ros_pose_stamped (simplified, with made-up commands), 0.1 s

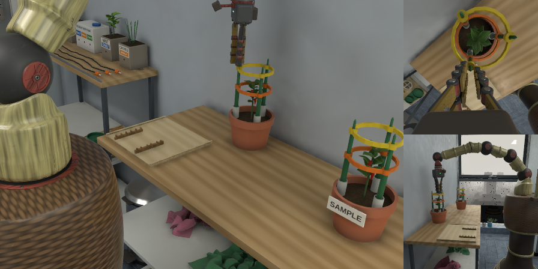R 785 234 1098, 0 0 -100, -52 -86 0, 13. Camera -160 -783 1501, 56 70 -44, 79 -61 3
pose: {position: {x: 0.7853, y: 0.2336, z: 1.0976}, orientation: {x: -0.964, y: 0.267, z: 0.003, w: 0.001}}
gripper: {position: 0.0126}

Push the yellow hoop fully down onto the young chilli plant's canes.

pose: {position: {x: 0.7855, y: 0.2338, z: 1.0974}, orientation: {x: -0.964, y: 0.267, z: 0.003, w: 0.002}}
gripper: {position: 0.0280}
